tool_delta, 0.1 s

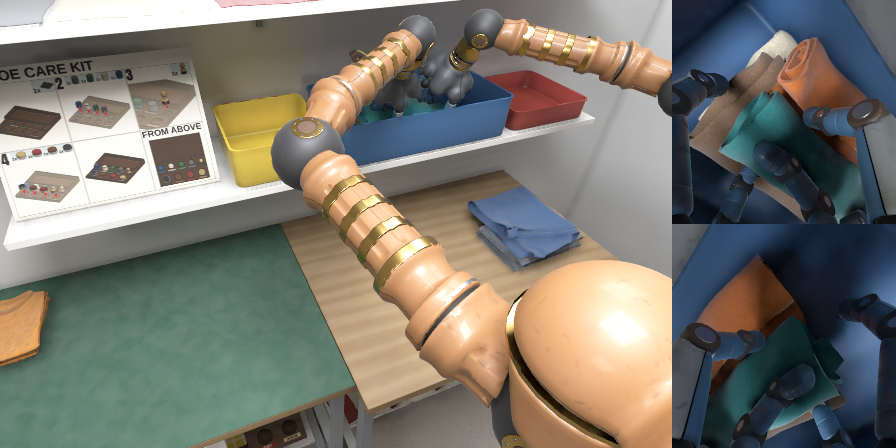R 250 503 1124, -25 84 49, 31 54 -78, 57, tips 0 -42 179, 90 0 179, 0 35 179, 23 0 137. L 118 495 1069, -16 82 54, -30 -56 77, 75, tips 0 42 179, 90 0 179, 0 -52 180, 23 0 137. Base. Camera 920, 0 64 77, 100 -1 0

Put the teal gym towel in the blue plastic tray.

R500500500500500500507t500501500i500500500m500508499r500500501 L500500501500500500499t500500500i500500500m500501499r500500500
